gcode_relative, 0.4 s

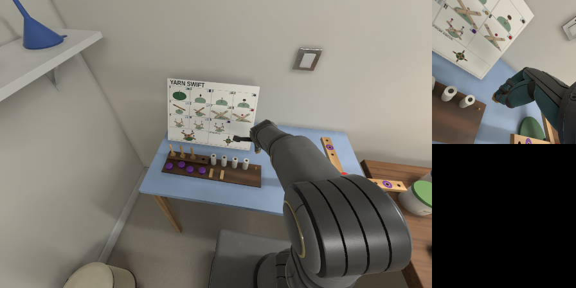R 467 82 149, 0 0 -100, 97 -26 0, 0, tips 13 33 104, 18 41 105, 3 48 105. Base. Camera 16 172 682, 64 11 -76, 17 -99 0

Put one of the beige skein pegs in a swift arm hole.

G91 G1 X-3.6 Y-96.9 Z5.7 A0.2 B-0.2 C-8.0 S0.0
